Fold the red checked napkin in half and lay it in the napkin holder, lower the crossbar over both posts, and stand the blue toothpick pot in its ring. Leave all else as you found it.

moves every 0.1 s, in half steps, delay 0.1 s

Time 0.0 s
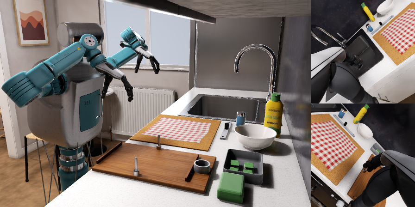C515 R462558495500600500595500469096t515488623i521606624m504606625e392542455 L488548603500600500405500531096t515512623i521394624m504394625e475518682

hold
B502497502
B508488509
B517477518
B525467526
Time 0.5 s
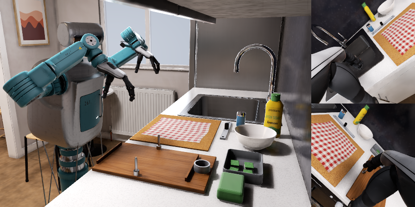C515 R466557492500600500596500472096t515488623i521606624m504606625e398542450 L489548601500600500404500528096t515512623i521394624m504394625e475518679

B532460531
B536455535
B537452538
B536453538
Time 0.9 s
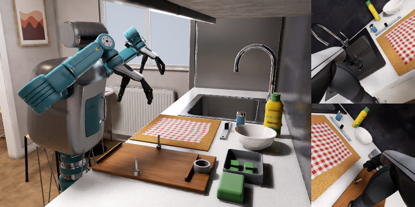C515 R486558479500600500598500482096t515488623i521606624m504606625e422542430 L497548590500600500402500518096t515512623i521394624m504394625e474518665

B533457534
B529463529
B522471523
B514481515
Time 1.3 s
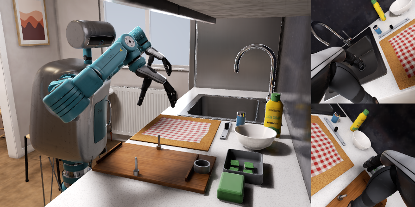C515 R504558469500600500600500491096t515488623i521606624m504606625e444542415 L505548580500600500400500509096t515512623i521394624m504394625e475518654

B506492507
hold
hold
hold
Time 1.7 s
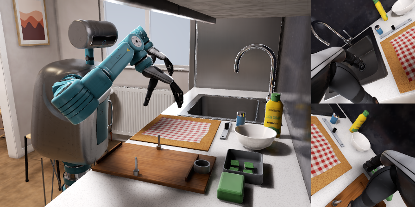C515 R505558469500600500600500493096t515488623i521606624m504606625e447542413 L505548580500600500400500507096t515512623i521394624m504394625e475518653

hold
hold
hold
R503502505500496500500t500502501i500498501m500498500 L498504494500506500500t500498501i500502501m500502500
R508504511500490500500t500507501i500493501m500492500 L495508486500514500500t500493501i500507501m500508500
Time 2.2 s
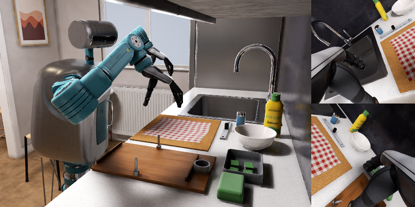C515 R505558468500600500600500493096t515488623i521606624m504606625e447542413 L505548580500600500400500508096t515512623i521394624m504394625e475518653

R515508521500482500500t500511501i500489501m500488500 L493512476500526500500t500489501i500511501m500512500
R519510531500476500500t500512501i500487500m500488500 L491518467500538500500t500488500i500513500m500512500
R525512539500470500500t500512500i500489500m500488500 L487524458500548500500t500488500i500511500m500512500
R528516544500466500500i500494500m500493500 L485528452498554501500t500495500i500502500m500502500
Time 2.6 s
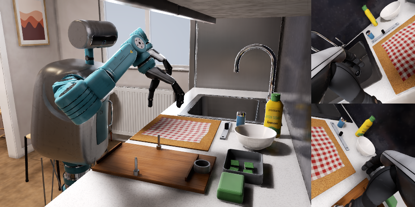C515 R509559473500600500600500507078t515500625i521592625m504594625e451543415 L504551574500600500404500529077t516500624i521408625m504406625e477521653

R531516544502462499500t500509500i500495500 L485528447498558501500t500489501i500506501m500505500
R531516544502462499500t500502500i500498500m500498500 L485530447500560500500t500497500i500502500m500502500e520522491
R529516545500462500500t500504500i500498500 L485530447499558498500t500496500i500503500m500505500
R531518547500462500500t501516499i500490500m500493500 L486528449498558501500i500502500m500504500
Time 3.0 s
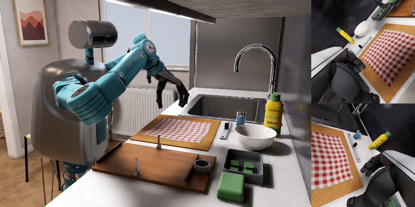C515 R515563483500600500594500533064t515508625i521586625m504588625e458545419 L500557563500600501425500566064t516491625i521413626m504412625e482526650

R531518547502464499500t500501500i500498500m500498500 L486528449498558501500t500492500i500504500
R529520545502464499500t500505500i500495500m500497500 L485530447498558501500t501479498i500513499m500507499
R529520545500462500500t499492500i500504500m500501500 L483530448498558501500t500499500i500499500m500501500
R529520545500462500500e533506526 L486528449500558500500t499507500i500497500
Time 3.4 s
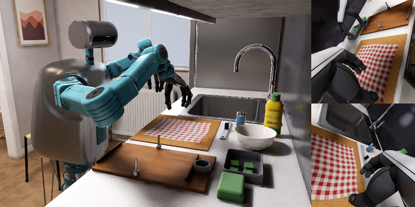C515 R521566491500600500584500555054t515514624i521582626m504584625e464547422 L498563554500600500454500589052t516484624i521418626m504416625e487531646

R531520544502464499500t500495500i500503500e532506529 L486528449499558498500i500494500
R531520544500464497500e536512534 L485530447499558498500
R529522545500462500500 L485530447498558501500
R529522545500464500500 L486530449498556501500
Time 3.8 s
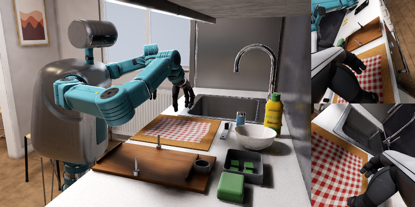C515 R527570501500600500566500575060t515509624i521584626m504585625e472549429 L494569543500600500494500600059t515490625i521416626m504416625e494537637

R527518542502468499500 L487526453500552500500
R523516536502472499500 L487522460499544498500
R516510523500478500500 L490514472499532498500
R510508515500486500500 L496510483500520500500e507504475
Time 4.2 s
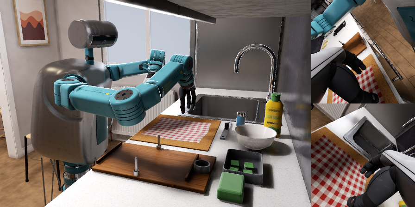C515 R533575510500600501544500590060t515509624i521584626m504585625e480552439 L491575532500600500534500594060t515491624i521416625m504416625e501545622

L497504492500510500500
hold
R498500501
L500500500
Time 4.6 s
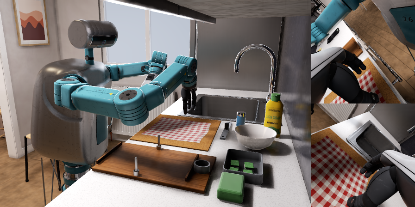C515 R534575511500600501540500592060t515509624i521584626m504585625e481553440 L491575531500600500540500592060t515491624i521416625m504416625e501545621

R501500502
R507504500 L504506499
R513512498 L513514501
R526528499499500498500 L526528499
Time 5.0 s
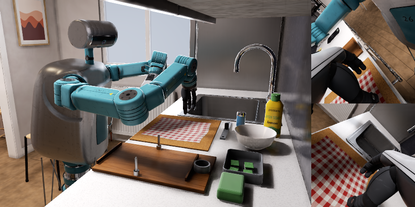C515 R535576511500600501540499592060t515509624i521584626m504585625e481553440 L491576530500600499540501592060t515491624i521416625m504416625e501545621

R542542500 L540542498
R549552500 L548554498
R546558499 L548558498
R536558499 L536558499
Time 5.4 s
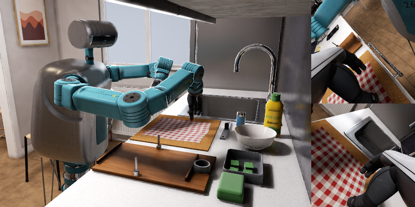C515 R542584511500600500540500592060t515509624i521584626m504585625e483556444 L498584530500600500540501592060t515491624i521416625m504416625e502550620

R522556499 L522554499
R510546500 L509544499
R503534500 L503532500e500510500
R502520499e497504495 L500522500
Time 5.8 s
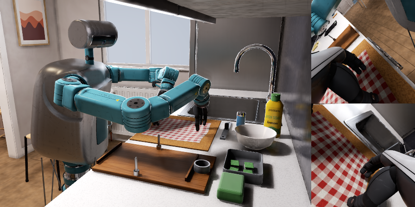C515 R547595511500600500540500592060t515509624i521584626m504585625e484562446 L504595530500600499540501592060t515491624i521416625m504416625e502557620

R499510498 L500512500
R500504500
hold
hold
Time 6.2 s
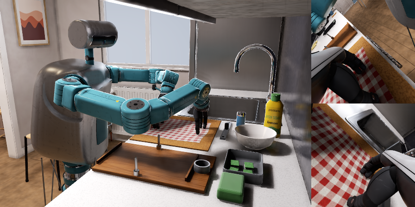C515 R547598511501600500540500591060t515509624i521584626m504584625e484562446 L504598530500600499540501592060t515491624i521416625m504416625e502558620

R500500500
hold
hold
R500502500 L500502500
R500504500 L500504500
R500506500
L500504500
hold
Lt501500500
Rt500501500 Lm500499500
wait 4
Rt500505500i500496500m500495500 Lt500495500i500505500m500505500
hold
Ri500495500
Rt500505500i500495500m500495500 Lt500495500i500505500m500505500
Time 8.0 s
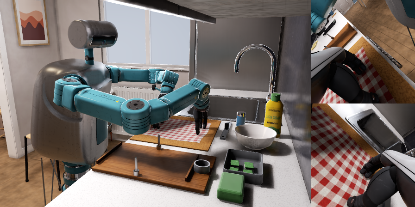C515 R547598511501600500540499591057t515510624i521582626m504582625e484563446 L503598530500600499540501592056t515489624i521418625m504419625e502558620

Ri500495500m500495500 Li500505500m500505500
Rt500505500i500495500m500495500 Lm500505500
Rt500505500i500495500m500495500 Lt501495500i500505500m500505500
Ri500495500m500495500 Li500505500m500505500
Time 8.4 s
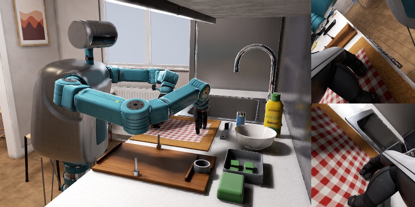C515 R547598511501600500540499591052t515511624i521578626m504577625e484563446 L503598530500600499540501592050t515488624i521420626m504425625e502558620

Rt500505500i500494500m500495500 Lt500495500i500505500m500505500
Rt500505500i500494500m500495500 Lt500495500i500506500m500505500
Ri500494500m500495500 Lt500495500m500505500
Rt500506500i500493500m500495500 Lt500495500i500506500m500505500
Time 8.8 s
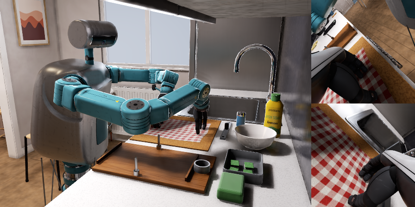C515 R547598511501600500540499591045t515513625i521575626m504572625e484563446 L503598530500600499540501592043t515485625i521423626m504431625e502558620

Ri500492499m500495500 Lt500495500i500507500m500505500
Rt500506500i500491499m500495500 Lt500494499i500507499m500505500
Rt500506500i500491499m500495500 L501504502t500494500i500503499m500505500
Rt500506500i500494500m500495500 Lt500495500m500505500
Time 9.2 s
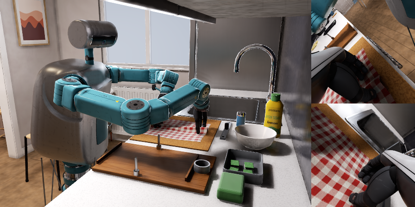C515 R547598511501600500540499591035t515517625i521568626m504566625e484563446 L503598530500600499540501592035t515480625i521426626m504436625e502558620

Rt500506500i500495500m500495500 Lt500496500m500505500
Rt500507500i500495500m500495500 Lt500495500m500505500
Rt500503500i500494500m500494500 L502506499t500494500m500505500
Rt500502499i500495500m500494500 Lm500505500
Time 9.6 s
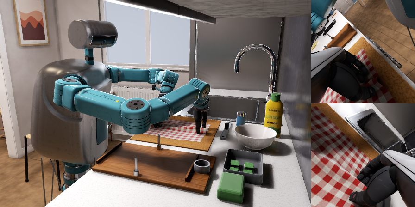C515 R547598511501600500540500591027t515519625i521561626m504561626e484562446 L503598530500600500540500592027t515477625i521427625m504442625e502558620

R501506502i500494500m500494500 L502504499t500493499m500505500
Ri500494499m500494499 Lt500492499m500505500
Ri500494500m500494500 Lt500492499m500505500
Ri500494500m500494500 L499504498m500505500
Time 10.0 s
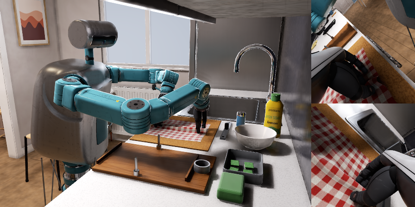C515 R548598512501600500540500592019t515521624i521555626m504554626e484563446 L504598530500600500540500592021t515473625i521427625m504448626e502558620

Ri500494499m500495500 Lt500495500m500505500
Rt500506500i500495498m500499499 Lt500496500
R500508497t500510499i500496498m500497498 Lt500496500m500501499
Rt501514498i499495498m500496498 Lt500495500
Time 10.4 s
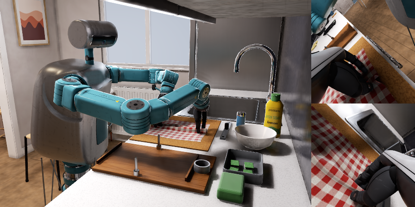C515 R547598511501600500540499592010t515523624i521546624m504549625e484563446 L503598530500600499540501592011t515466624i521427625m504452626e502558620

Rt501514497i500496498m500495498 L501506502t500495500
Rt501513498i500497499m500496499 Lt500495500
Rt500511498 Lt500494500
Lt500498499
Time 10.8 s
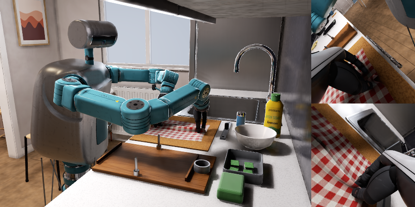C515 R547598511501600500540500591000t516528624i521542622m504544623e484563446 L503598530500600499540501592009t515464625i521427625m504451626e502558620

Rt500512498 Lt501493498i500503500m500503499
L502504499t501489496i500506499m500505498
Lt501486496i500507499m501506498
L500504500t501489496
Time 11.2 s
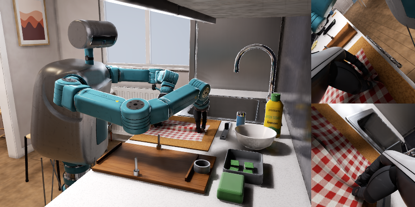C515 R547598511501600500540500591000t516529624i521543623m504544624e484562446 L504598530500600500540500592005t515461624i521430625m504452626e502558620

Rt500511497
R501506502 Lt499492497i500502500m500505498
Li500501500
hold
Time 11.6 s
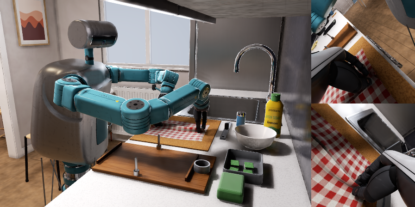C515 R547598511501600500540500591000t516530624i521544623m504544624e484562446 L503598530500600499540501592000t517456623i521435624m504453626e502558620

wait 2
R501504502
L501502502
R501500502 L501500502
R501494502 L501494502i500501500
R501482502 L500480500t499493498
R500466500 L500466500
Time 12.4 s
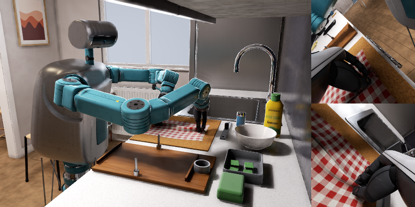C515 R548597511500600500540500592000t515531624i521544624m504544624e484562446 L504597530500600500540501592000t518455623i521436624m504453626e502558620

R500454500 L499454498
R500448500 L499448498t498495498
R500456500 L500456500
R500470500 L500470500
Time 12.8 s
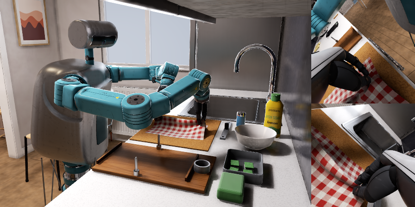C515 R547588511501600500540500591000t515531624i521544624m504544624e485558447 L504587530500600499540501592000t518453622i521436624m504453626e502553620

R500486500 L500486500
hold
hold
hold
R502490499 L500490500
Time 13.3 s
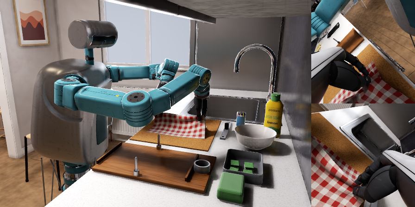C515 R547585511501600500540500591000t515531624i521544624m504544624e485556447 L504585530500600500540501592000t518452622i521436624m504453626e502552619

R502476499 L500476500
R503456500 L499456498e501470494
R501442502500498500500 L497442500500498500500
R503430500 L497430500
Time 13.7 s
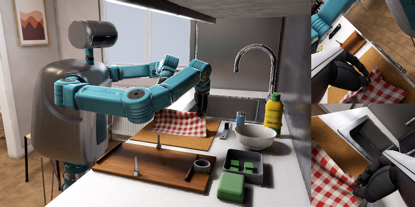C515 R548578511501600500540500592000t515531624i521545624m504544624e486554448 L504578530500600499540501592000t518452622i521436624m504453626e502549619

R502426499500498500500e507454517 L497426500500498500500
R502428499501498502500e505452518 L497428500
R503432500 L497434500501498502500
R503450500500498500500 L498450501
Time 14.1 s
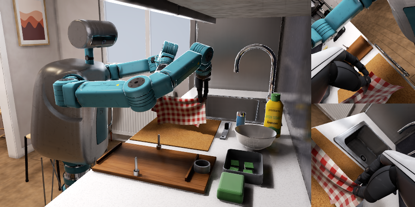C515 R548561511500600501539499592000t515532624i521545624m504544624e488543452 L503561530500600500539500592000t518452622i521436624m504453626e502538616

R503468500 L500466500500498500500
R502484499 L498484501
hold
hold
